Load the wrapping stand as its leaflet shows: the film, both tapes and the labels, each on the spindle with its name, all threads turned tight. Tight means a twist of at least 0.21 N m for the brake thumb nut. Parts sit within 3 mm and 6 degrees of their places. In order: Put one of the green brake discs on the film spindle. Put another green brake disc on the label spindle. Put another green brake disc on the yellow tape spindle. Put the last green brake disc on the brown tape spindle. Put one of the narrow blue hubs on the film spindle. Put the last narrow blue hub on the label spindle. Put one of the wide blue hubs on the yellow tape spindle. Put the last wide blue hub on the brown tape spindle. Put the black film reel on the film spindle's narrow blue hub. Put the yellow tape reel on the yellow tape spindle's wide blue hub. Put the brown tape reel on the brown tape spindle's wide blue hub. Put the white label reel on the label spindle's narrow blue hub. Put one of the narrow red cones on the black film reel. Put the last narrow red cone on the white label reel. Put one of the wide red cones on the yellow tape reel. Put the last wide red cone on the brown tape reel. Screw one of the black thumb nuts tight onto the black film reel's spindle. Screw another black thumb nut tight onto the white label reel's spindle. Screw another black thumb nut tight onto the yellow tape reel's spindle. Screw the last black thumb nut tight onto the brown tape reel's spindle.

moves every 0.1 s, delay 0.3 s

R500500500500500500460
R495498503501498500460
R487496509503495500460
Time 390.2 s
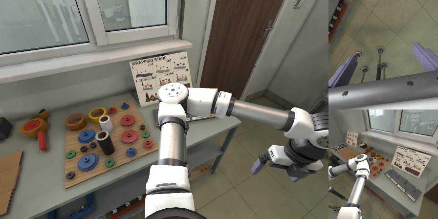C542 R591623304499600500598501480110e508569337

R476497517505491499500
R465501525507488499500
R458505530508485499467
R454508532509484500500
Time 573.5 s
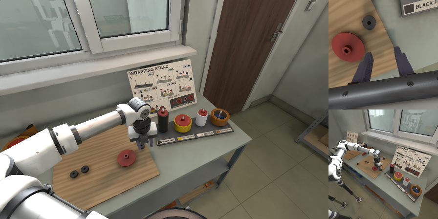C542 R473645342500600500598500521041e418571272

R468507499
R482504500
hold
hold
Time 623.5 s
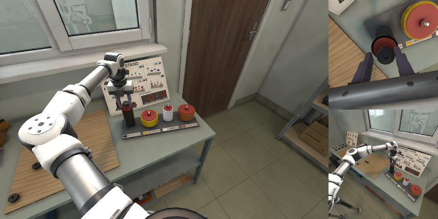C542 R449622392500600500600500507041e434568303

R500500500499442499500
R500500501499441499500
R500500500500441500500
R500500500500440500500
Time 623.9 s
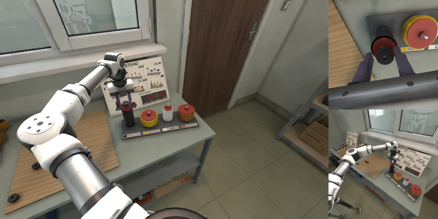C542 R449622392500600500584500554041e434567303

R500500500500440499500
R501500500500440499500
R500500500499440499500
R500500500499441499500
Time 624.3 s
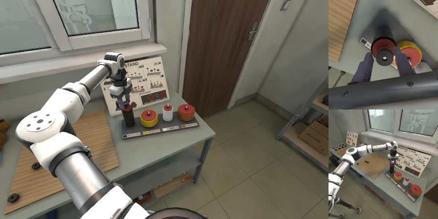C542 R449622392499600500519500598041e434565303

R500500500499441499500
R500500500500441500500
R500500500500440500500
R500500500500440499500
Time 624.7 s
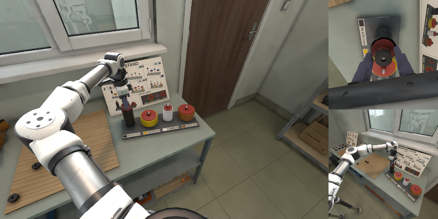C542 R449622392500600500441500580041e435563303

R500500500500440499500
R500500500499441499500e501498500
R501500500499441499500
R501500500499441499500
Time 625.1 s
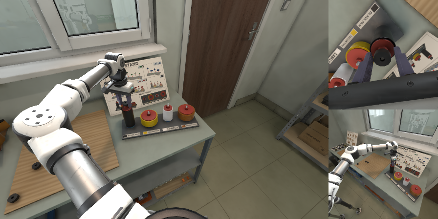C542 R450622392500600500401500511041e435561303

R500499500500440500500
R500500500500440500500
R500500500499440500500
R500500501499441499500
